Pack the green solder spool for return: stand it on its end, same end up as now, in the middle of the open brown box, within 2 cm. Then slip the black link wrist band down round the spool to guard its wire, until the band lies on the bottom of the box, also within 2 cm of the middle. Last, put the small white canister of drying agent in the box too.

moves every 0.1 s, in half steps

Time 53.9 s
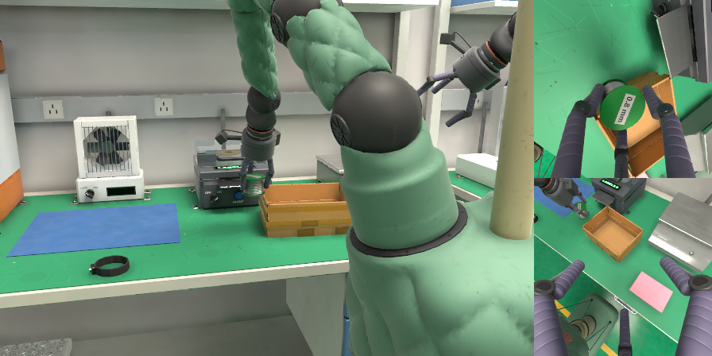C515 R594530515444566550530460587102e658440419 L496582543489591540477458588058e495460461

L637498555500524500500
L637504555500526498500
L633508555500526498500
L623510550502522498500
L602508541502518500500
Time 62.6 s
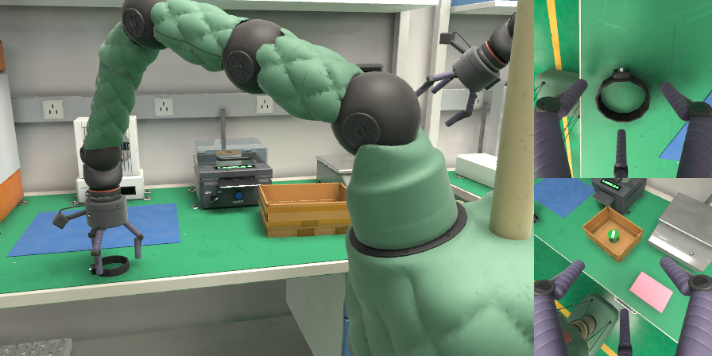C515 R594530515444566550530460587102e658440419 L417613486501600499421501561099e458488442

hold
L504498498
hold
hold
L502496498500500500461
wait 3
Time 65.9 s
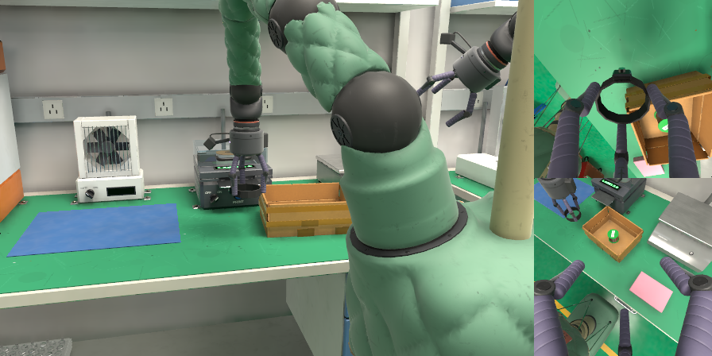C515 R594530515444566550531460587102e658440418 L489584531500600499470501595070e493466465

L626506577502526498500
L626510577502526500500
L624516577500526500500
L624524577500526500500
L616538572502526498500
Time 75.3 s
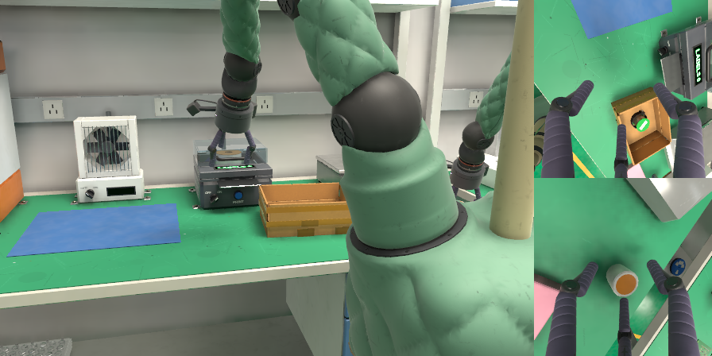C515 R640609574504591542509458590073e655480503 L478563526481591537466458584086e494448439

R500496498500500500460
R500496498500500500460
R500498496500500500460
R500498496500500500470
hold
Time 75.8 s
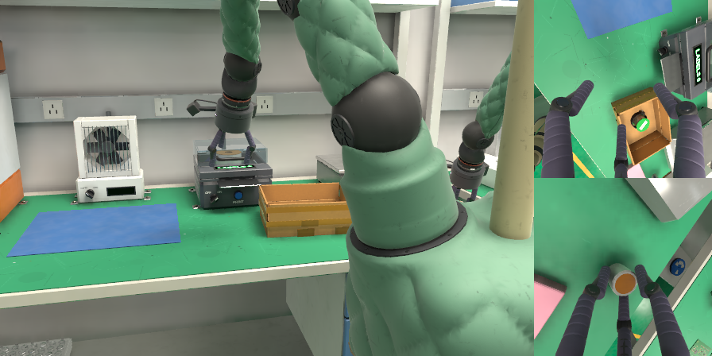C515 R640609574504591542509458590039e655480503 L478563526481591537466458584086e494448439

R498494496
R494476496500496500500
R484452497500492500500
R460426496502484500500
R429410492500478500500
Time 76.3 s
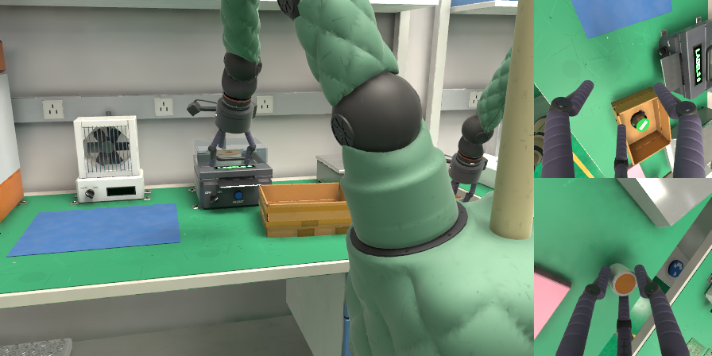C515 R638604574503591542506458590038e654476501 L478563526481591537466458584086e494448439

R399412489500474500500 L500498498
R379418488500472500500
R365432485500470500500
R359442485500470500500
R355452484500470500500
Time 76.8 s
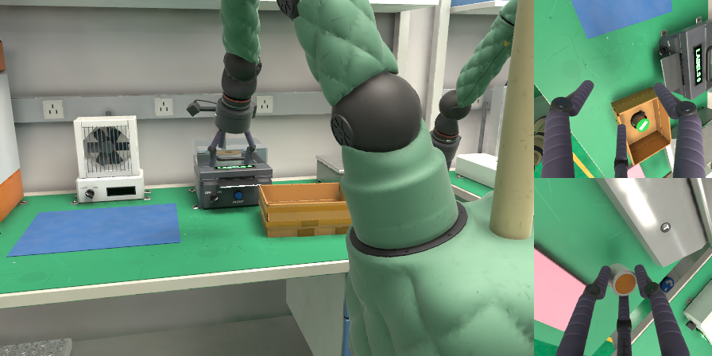C515 R615588572495591542489458590038e644465497 L478563526481591537466458584086e494448439

R353456486500470502500
R351462484500470502500
R351464486500470502500
R349470484500470500500
R351470486500468500500
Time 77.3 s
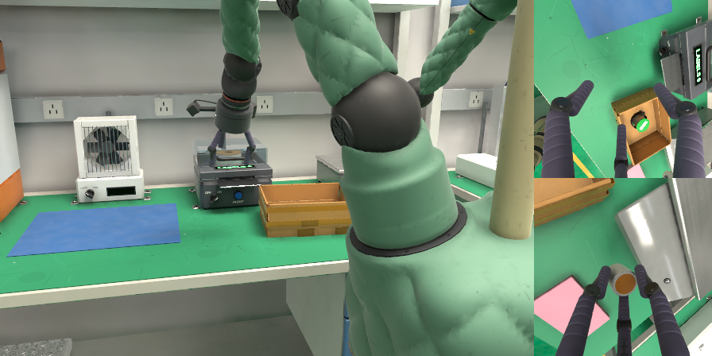C515 R586581570487591540471458586038e630462497 L477563526481591537466458584086e494448439

R349474484500468500500
R349476484500470502500
R349480482500470502500
R349482484500470502500
R349484484500470502500
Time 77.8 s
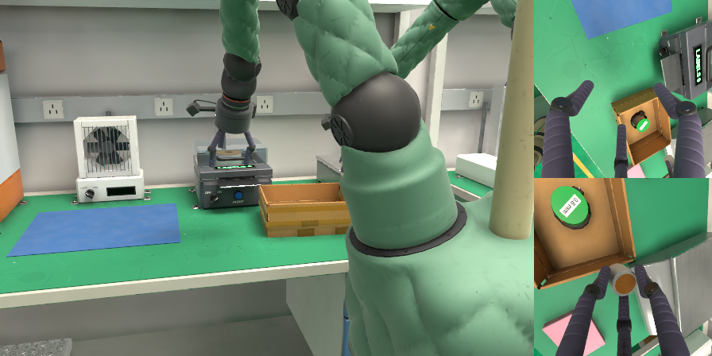C515 R555577568479591536453458578038e614464498 L477563526481591537466458584086e494448439

R349486484500470502500
R349492484500470502500
R351500484500470502500
R355516484500470502500
R367530485500472502500
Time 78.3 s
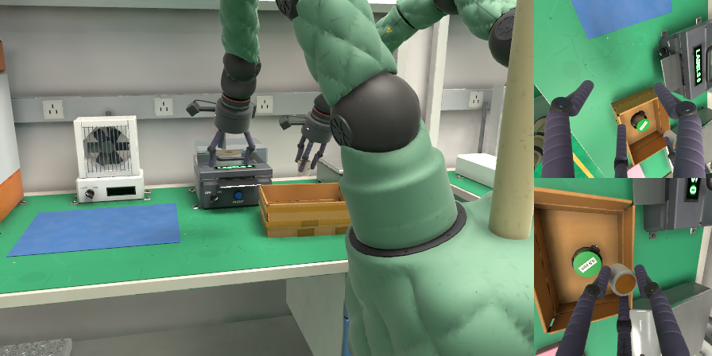C515 R525577566472591531438459567038e596472498 L477563526481591537466458584086e494448439

R397542487502476502500
R433546492502482502500
R468534496
R490518497
hold
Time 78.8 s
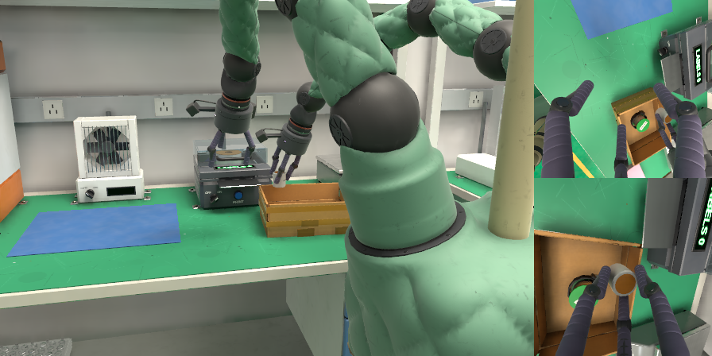C515 R511585565468591528431458559038e586482500 L477563526481591537466458584086e494448439

hold
R502498498
hold
R502500498
R504518498
R504542498
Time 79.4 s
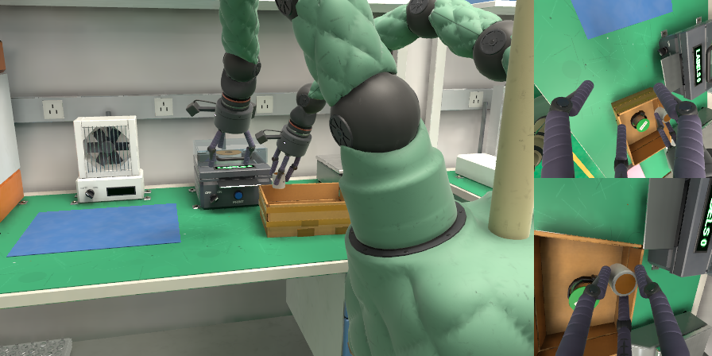C515 R510586565468591528431458559038e586482500 L477563526481591537466458584086e494448439

R506576500
R504596500
R504596500
R504580498
R504556498
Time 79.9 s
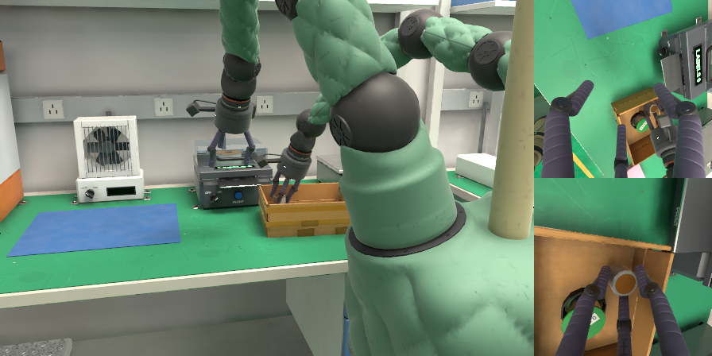C515 R511603565468591527431458559038e583493503 L477563526481591537466458584086e494448439

R502536498
R502520498
R502508498
hold
hold
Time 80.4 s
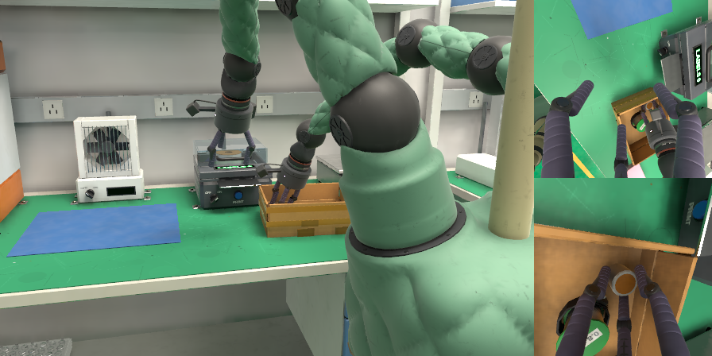C515 R511608565468591528431457559038e583497504 L477563526481591537466458584086e494448439

hold
hold
R504500498500500500515
hold
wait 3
R502494498
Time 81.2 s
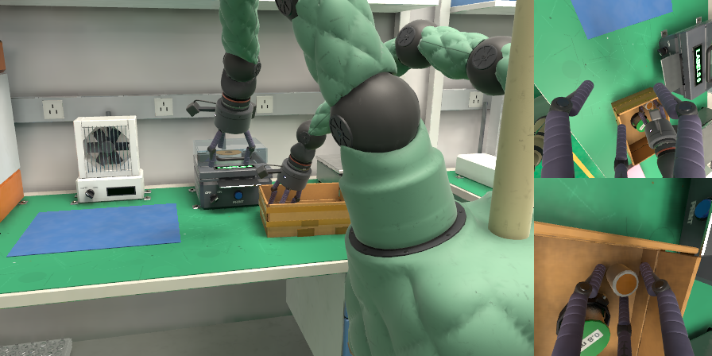C515 R511608565468591528431458559053e583497504 L477563526481591537466458584086e494448439

R504482494
R507462490
R515432483
R521398477
R526374469
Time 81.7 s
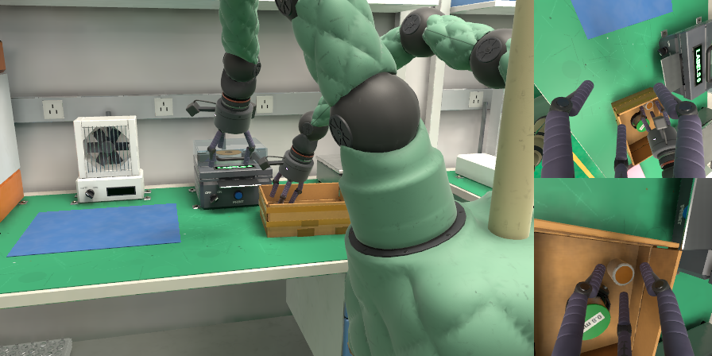C515 R512600563468590528431457559053e585489502 L477563526481591537466459584086e494448439

R530360464
R532356462
R534356460
R530372462
R528402466
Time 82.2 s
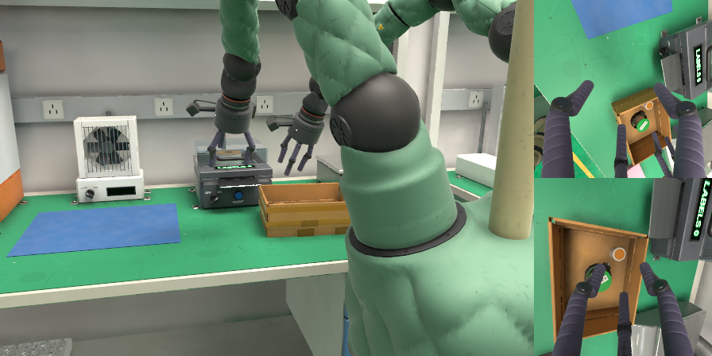C515 R518573556468590528431457559053e594467494 L477563526481591537466459584086e494448439

R521436475
hold
hold
hold
R504496498
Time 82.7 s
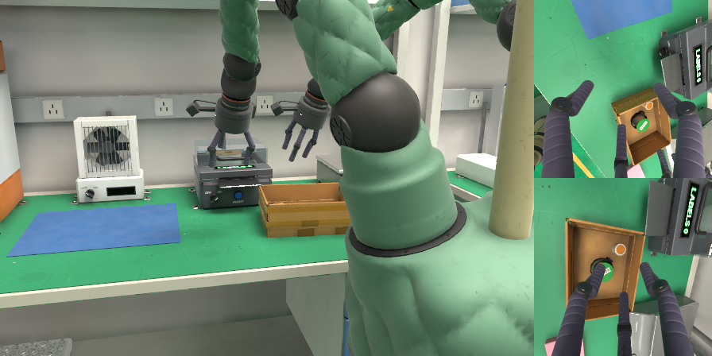C515 R520565553468591528431458559053e597462491 L477563526481591537466458584086e494448439

hold
hold
hold
hold
R504496498
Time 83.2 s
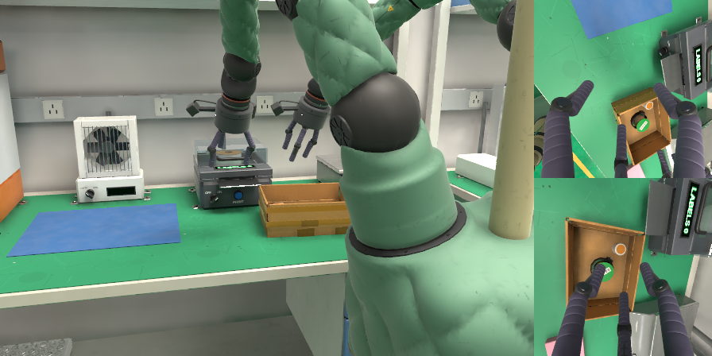C515 R520565553468591528431458559053e597462491 L477563526481591537466458584086e494448439

hold
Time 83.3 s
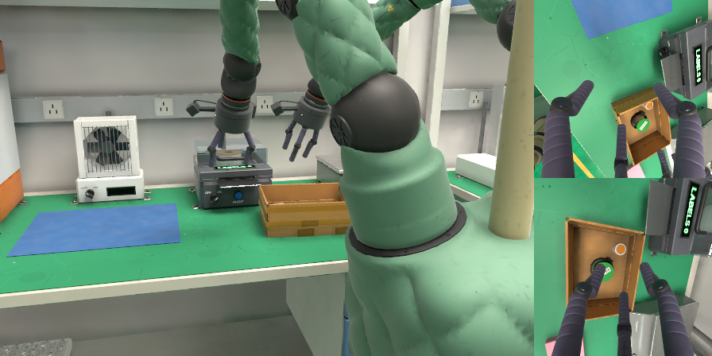C515 R520565553468591528431458559053e597462491 L477563526481591537466458584086e494448439

hold
hold
hold
hold
hold
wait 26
done
